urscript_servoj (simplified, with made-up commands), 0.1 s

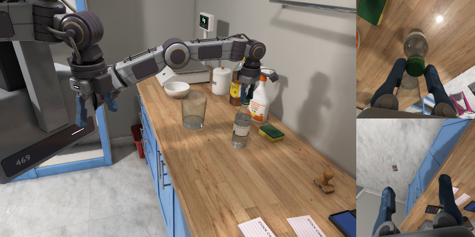R joints 170 -3 63 92 39 -77 24, 253 28 355, 0 0 -100, 0 100 0, 72. L joints 127 37 -25 35 3 -84 120, 409 584 225, 0 0 -100, -23 -97 0, 30. Torso joints 621. Base. Camera 669 -271 618, -48 72 -50, 83 56 0
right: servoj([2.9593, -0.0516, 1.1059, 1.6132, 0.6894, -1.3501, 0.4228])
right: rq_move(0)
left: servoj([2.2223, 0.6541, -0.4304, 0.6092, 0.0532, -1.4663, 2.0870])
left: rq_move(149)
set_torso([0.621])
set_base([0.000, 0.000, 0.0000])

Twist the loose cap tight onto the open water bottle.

right: servoj([2.9600, -0.0520, 1.1052, 1.6117, 0.6893, -1.3518, 0.4221])
left: servoj([2.2162, 0.6573, -0.4262, 0.5965, 0.0527, -1.4741, 2.0877])
left: rq_move(254)
set_base([0.000, 0.000, 0.0003])
